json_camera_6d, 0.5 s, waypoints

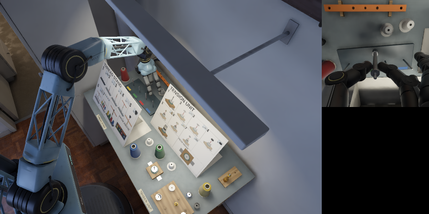R -82 -163 1342, 2 56 83, 49 72 -49, 10, tips 0 -19 175, 30 94 176, 0 15 178, -30 94 176. Base. Camera 1982, -2 -55 -83
{"arm": {"position": [-0.082, -0.163, 1.342], "rotation": [0.869, -0.422, 0.258, 0.494, 0.716, -0.493], "gripper": 0.010, "thumb": [0.000, -0.019, 0.175], "index": [0.030, 0.094, 0.176], "middle": [0.000, 0.015, 0.178], "ring": [-0.030, 0.094, 0.176]}, "base": [0.000, 0.000, 0.000]}

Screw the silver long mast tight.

{"arm": {"position": [-0.081, -0.164, 1.343], "rotation": [0.162, -0.822, 0.545, 0.987, 0.122, -0.109], "gripper": 0.012, "thumb": [0.000, -0.020, 0.175], "index": [0.030, 0.094, 0.176], "middle": [0.000, 0.016, 0.178], "ring": [-0.030, 0.094, 0.176]}, "base": [0.000, 0.000, 0.000]}
